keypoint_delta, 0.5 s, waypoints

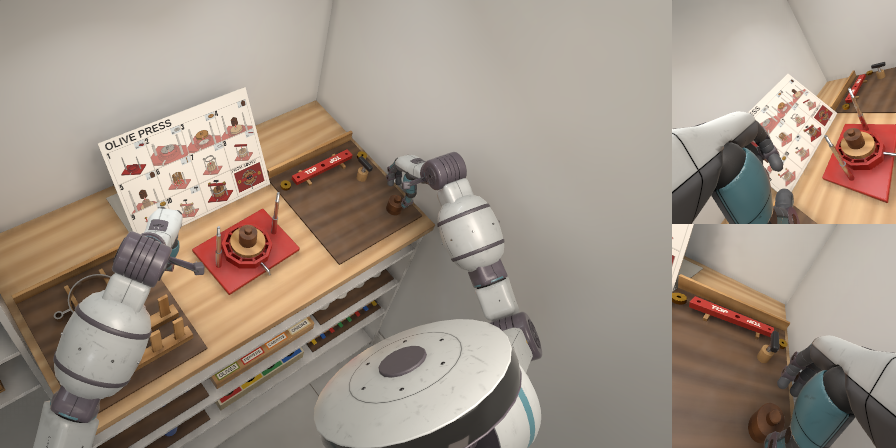R 392 1339 1108, 0 100 0, -30 0 95, 61, tips 22 17 153, 34 99 155, 9 99 154. L -189 1170 744, -1 98 18, 4 18 -98, 14, tips 24 -34 134, 26 -83 135, 8 -54 93. Base. Camera 1430, 12 80 58, 99 -15 0

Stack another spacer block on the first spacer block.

R500523500500500507504499494t500505500i500495500m500495500 L500500500501501495500499504t500500500i500500500m501500500 B500500500
